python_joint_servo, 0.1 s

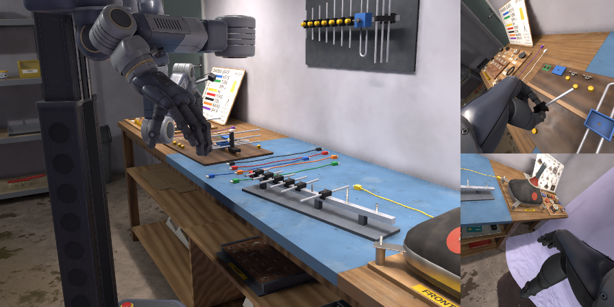R joints 5 88 87 124 -55 -104 -103, 291 -460 264, 0 0 -100, 94 -34 0, 96, tips 15 -12 123, 21 106 124, 4 106 125, -13 107 122, -28 104 102. L joints 68 3 10 117 -4 -81 15, 170 572 133, 12 5 -99, 4 -100 -4, 6, tips 15 -32 124, 16 -60 125, 7 -45 63, -10 -42 56, -22 -42 51. Torso joints 582. Base. Camera 464 -1270 452, -9 97 -24, 100 9 -4
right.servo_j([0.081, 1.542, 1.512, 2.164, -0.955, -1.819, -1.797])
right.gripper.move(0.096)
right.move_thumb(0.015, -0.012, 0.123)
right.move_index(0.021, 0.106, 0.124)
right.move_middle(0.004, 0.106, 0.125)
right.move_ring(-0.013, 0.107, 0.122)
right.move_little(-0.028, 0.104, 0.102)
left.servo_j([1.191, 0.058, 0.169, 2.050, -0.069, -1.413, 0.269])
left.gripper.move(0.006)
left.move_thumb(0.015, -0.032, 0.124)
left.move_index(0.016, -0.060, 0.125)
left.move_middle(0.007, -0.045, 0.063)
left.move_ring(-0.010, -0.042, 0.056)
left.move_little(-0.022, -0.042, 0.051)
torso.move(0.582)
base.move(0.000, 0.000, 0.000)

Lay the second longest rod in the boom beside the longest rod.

left.servo_j([1.142, -0.065, 0.134, 2.161, -0.002, -1.399, 0.206])
left.gripper.move(0.000)
left.move_thumb(0.016, -0.042, 0.121)
left.move_index(0.017, -0.050, 0.122)
left.move_ring(-0.010, -0.042, 0.057)
